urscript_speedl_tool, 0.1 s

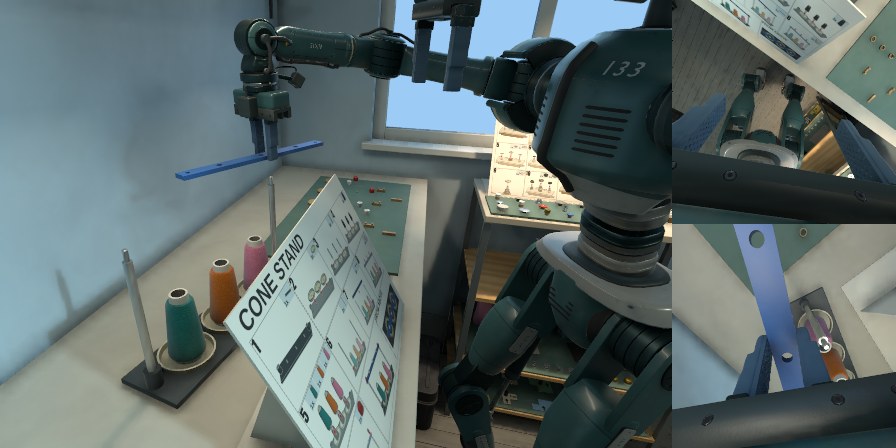R -136 203 769, 4 100 4, 79 -1 -61, 26. L 139 38 577, 0 100 0, -16 0 99, 110. Base. Camera 1295, 1 42 91, 100 -3 0

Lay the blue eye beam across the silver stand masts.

speedl(in_tool([-0.049, 0.003, 0.005, 0.01, 0.00, 0.06]), a=5) # right
rq_move(221) # right
speedl(in_tool([0.000, 0.000, 0.000, 0.00, 0.00, 0.00]), a=5) # left
rq_move(0) # left
set_base([0.000, 0.000, 0.00])
